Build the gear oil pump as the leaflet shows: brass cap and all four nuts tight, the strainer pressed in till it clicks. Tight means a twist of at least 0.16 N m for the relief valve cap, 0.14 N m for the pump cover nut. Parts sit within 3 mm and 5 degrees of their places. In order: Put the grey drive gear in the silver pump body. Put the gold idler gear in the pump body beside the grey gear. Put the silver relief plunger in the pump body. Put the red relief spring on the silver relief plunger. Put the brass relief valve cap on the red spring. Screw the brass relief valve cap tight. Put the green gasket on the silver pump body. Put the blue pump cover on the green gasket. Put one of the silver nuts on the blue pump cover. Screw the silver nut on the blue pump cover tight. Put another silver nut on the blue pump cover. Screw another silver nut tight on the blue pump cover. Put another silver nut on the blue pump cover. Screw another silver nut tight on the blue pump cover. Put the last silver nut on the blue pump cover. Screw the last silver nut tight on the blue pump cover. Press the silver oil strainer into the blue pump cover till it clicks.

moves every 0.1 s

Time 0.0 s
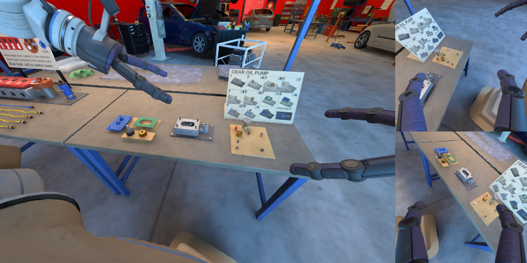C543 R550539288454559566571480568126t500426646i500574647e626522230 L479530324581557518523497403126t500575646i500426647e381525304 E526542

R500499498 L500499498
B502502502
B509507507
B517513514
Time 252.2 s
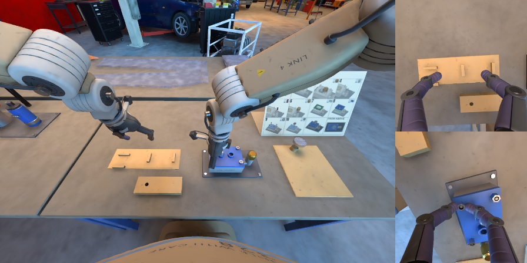C548 R514609311500600500531500595011t500486647i500514647e555504293 L445594326500595531600500498071t500545646i500456647e401501287 E500548

R500499499501525500500t500509496i500488495
R500499499500546500500t500512494i500484492
R501499499500556500500i500484493
R501499499500558500500t500511495i500483493
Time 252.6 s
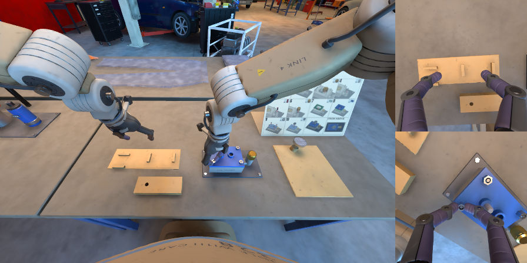C548 R514610311500600500584500554008t500488646i500512646e557507295 L445594326500595531600500498071t500545646i500456647e401501287 E500548

R501498499500557500500i500484493
R501498499501558500500
R501499499501558500500
R501499499500558500500
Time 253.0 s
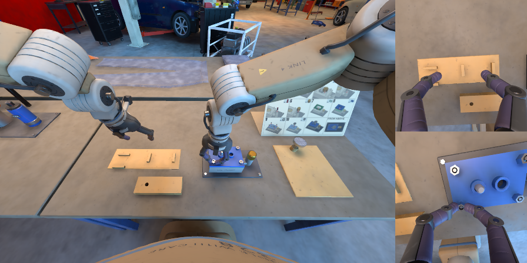C548 R514610311500600500598500480008t500488646i500512646e560512298 L445594326500595531600500498071t500545646i500456647e401501287 E500548

R501498499500557500500
R501499499500558499500e501509503
R501499498500557500500
R501498498500557500500
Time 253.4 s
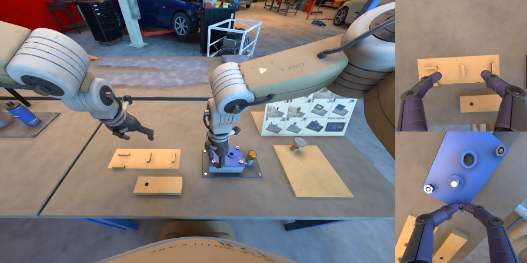C548 R514609311500600500549500413008t500488646i500512646e562516299 L445593326500595531600500498071t500545646i500456647e401501287 E500548

R501499499500559500500e500507502
R501499499500557500500e498501500
R501498498501556500500e499501500
R501498498500558500500e498501500
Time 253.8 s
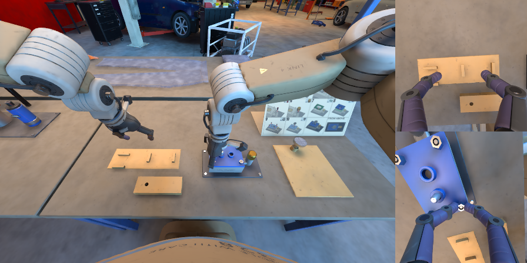C548 R514609311500600500463500407008t500488646i500512646e562518300 L445593326500595531600500498071t500545646i500456647e401501287 E500548

R501499499500558500500e499500500
R501499499500558500500e498501500
R501498498500557500500e499501500
R501499499500558500500e498501500
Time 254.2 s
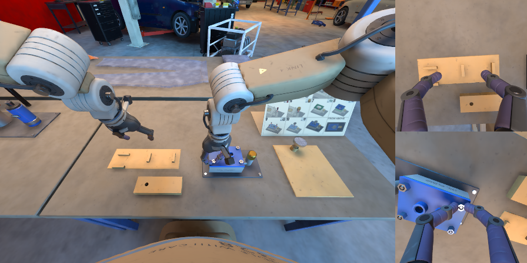C548 R514609311500600500405500470008t500488646i500512646e562518300 L445593326500595531600500498071t500545646i500456647e401501287 E500548

R501499499500557500500e499501500
R501498499501558500500e501503501
R501498499501558500500e501503501
R501499499500554500500e499500500
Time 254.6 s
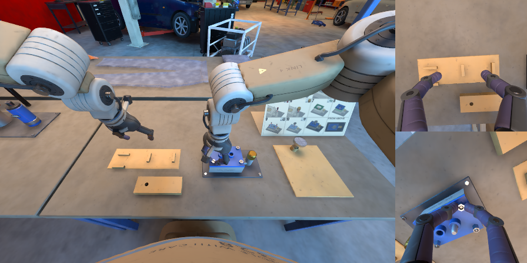C548 R514609311501600500421501561008t500488646i500512646e562518300 L445593326500595531600500498071t500545646i500456647e401501287 E500548

R501499499500532500500
R501499499500512500500
hold
hold
Rt500506498i500492497
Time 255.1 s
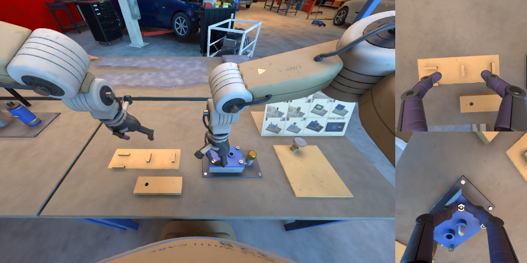C548 R514610311501600500435501576008t500488646i500512646e562518300 L445593326500595531600500498071t500545646i500456647e401501287 E500548

R501498499500499501500t500501500i500499500
R501498499500498501500t500498500i500502500
R501498499500494500500t500496500i500504500
R500496499500475500500t500496499
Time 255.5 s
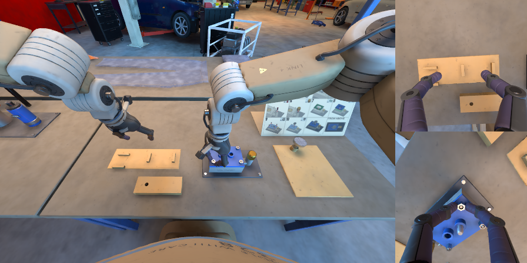C548 R514609311500600499427501569014t500485646i500515646e562518300 L445593326500595531600500498071t500545646i500456647e401501287 E500548

R500493498500453500500i500503500e496486495
R501494498500444500500t500498500e495484494
R501497499500442500500e495488495
R501499499500442500500i500501500
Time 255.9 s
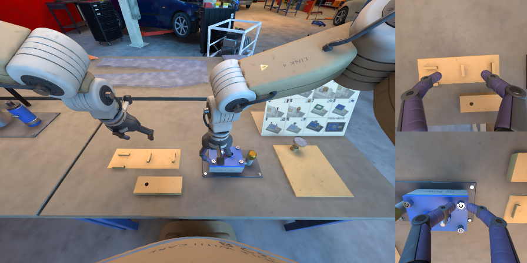C548 R514608311501600500400501492019t500482646i500517647e561512298 L445593326500595531600500498071t500545646i500456647e401501287 E500548

R501499499500441500500
R501498499500442501500e495489495
R501498499500441501500
R501499499500442500500
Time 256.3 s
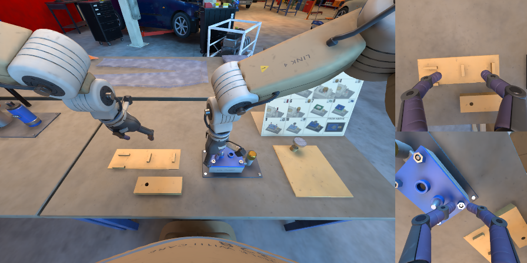C548 R514608311500600500443500418019t500482646i500518647e559508296 L445594326500595531600500498071t500545646i500456647e401501287 E500548

R500499499500442500500
R500498499500442500500e491490493
R501498499500441500500
R502499499500443500500e497497497
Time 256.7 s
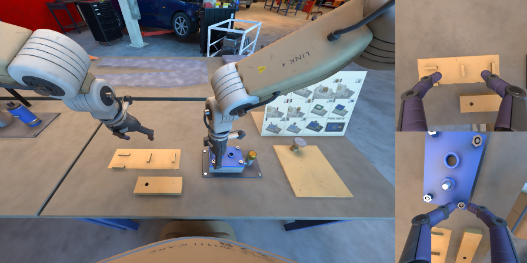C548 R514608311501600500527500404019t500482646i500518647e555503293 L445593326500595531600500498071t500545646i500456647e401501287 E500548

R501499498500442500500e501502501
R501499499500441500500
R501499499500443500500e500502501
R501498499500441500500e502503502
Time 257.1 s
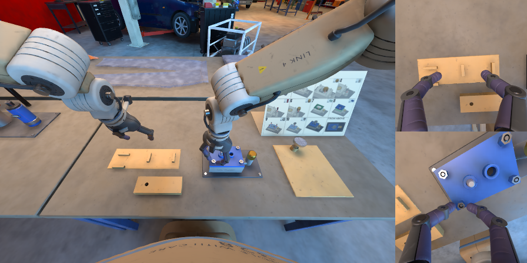C548 R514608311501600500586500450019t500482646i500518647e555503293 L445593326500595531600500498071t500545646i500456647e401501287 E500548

R501499499499441500500
R501499499499443500500e500501501
R501499499500443501500
R501499499500443501500e501501501
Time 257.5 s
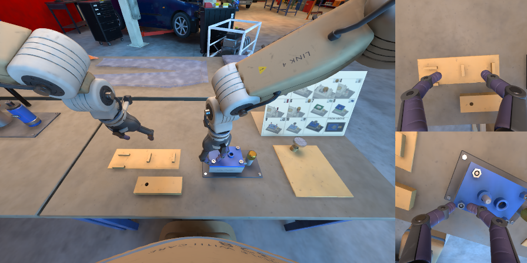C548 R514608311500600500589500545019t500482646i500518647e555503292 L445593326500595531600500498071t500545646i500456647e401501287 E500548

R501498498500441500500e501504502
R501499499500442500500
R501499499500446500500
R501502499500467500500
